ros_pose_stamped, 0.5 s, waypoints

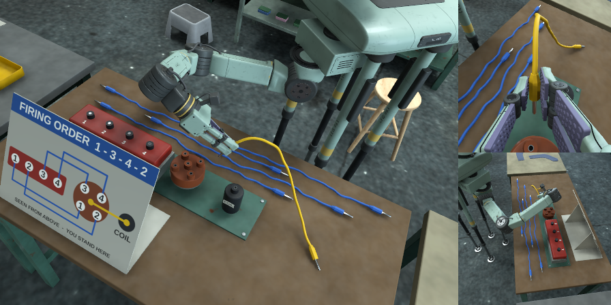R 594 218 1038, -65 44 -62, 43 89 18, 14. Base. Camera 920 763 1742, -34 -56 -76, -91 38 13
pose: {position: {x: 0.5940, y: 0.2183, z: 1.0381}, orientation: {x: -0.163, y: -0.886, z: -0.174, w: 0.398}}
gripper: {position: 0.0144}
base: {forward: 0.0000, left: 0.0000, turn_left: 0.000}

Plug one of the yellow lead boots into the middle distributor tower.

pose: {position: {x: 0.6370, y: 0.1867, z: 1.0574}, orientation: {x: -0.403, y: -0.735, z: -0.243, w: 0.488}}
gripper: {position: 0.0002}
